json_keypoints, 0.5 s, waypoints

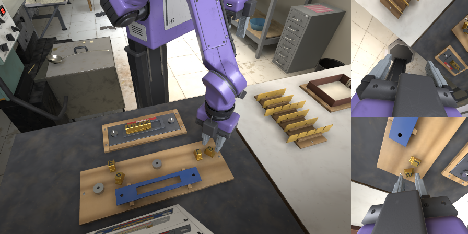R 546 -332 52, 0 0 -100, -99 -12 0, 30. L 415 -82 231, 0 0 -100, 0 -100 0, 94. Base. Camera 720 -665 526, -48 51 -71, 73 68 -1
{"right": {"points": [545.8, -331.5, 171.8, 570.7, -328.5, 51.8, 520.9, -334.7, 51.8]}, "left": {"points": [415.1, -81.6, 350.9, 415.3, -138.7, 230.9, 415.2, -24.7, 230.8]}, "base": [0.0, 0.0, 0.000]}

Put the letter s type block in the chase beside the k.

{"right": {"points": [545.6, -332.2, 152.3, 561.3, -330.4, 32.2, 529.4, -334.2, 32.3]}, "left": {"points": [415.4, -81.8, 350.7, 415.6, -138.9, 230.8, 415.4, -24.9, 230.7]}, "base": [0.1, 0.0, 0.000]}
